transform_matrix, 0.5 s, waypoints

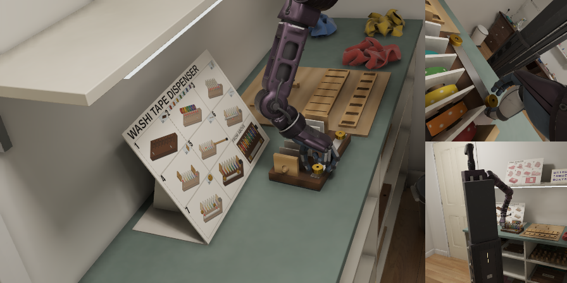R 236 -342 46, 3 4 -100, -81 59 0, 32, tips 12 17 105, 20 61 105, 5 62 106, -8 35 54, -18 33 49. Base. Camera 847 486 785, -33 -78 -53, -87 47 -14
matrix: -0.589 -0.808 0.028 0.236 -0.806 0.590 0.044 -0.342 -0.052 0.003 -0.999 0.046; gripper: 0.032; thumb: 0.012 0.017 0.105; index: 0.020 0.061 0.105; middle: 0.005 0.062 0.106; ring: -0.008 0.035 0.054; little: -0.018 0.033 0.049
base: 0.000 0.000 0.000

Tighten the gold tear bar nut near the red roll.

matrix: 0.533 -0.846 -0.026 0.239 -0.845 -0.534 0.042 -0.342 -0.049 -0.001 -0.999 0.046; gripper: 0.033; ring: -0.008 0.034 0.055; little: -0.017 0.033 0.049
